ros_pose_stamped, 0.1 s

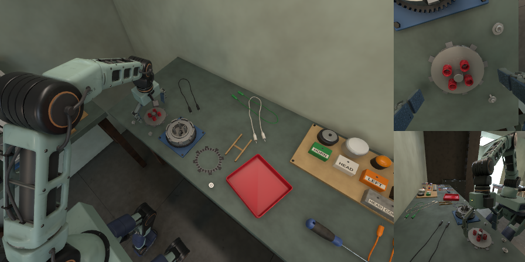R 534 304 40, -2 20 -98, -100 -2 1, 138. Base. Camera 316 -253 689, 35 41 -84, 66 -75 -9
pose: {position: {x: 0.5342, y: 0.3043, z: 0.0403}, orientation: {x: -0.709, y: 0.698, z: 0.076, w: 0.066}}
gripper: {position: 0.1380}
base: {forward: 0.0000, left: 0.0000, turn_left: 0.000}

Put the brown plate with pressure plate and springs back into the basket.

pose: {position: {x: 0.5339, y: 0.3053, z: 0.0354}, orientation: {x: -0.709, y: 0.697, z: 0.078, w: 0.071}}
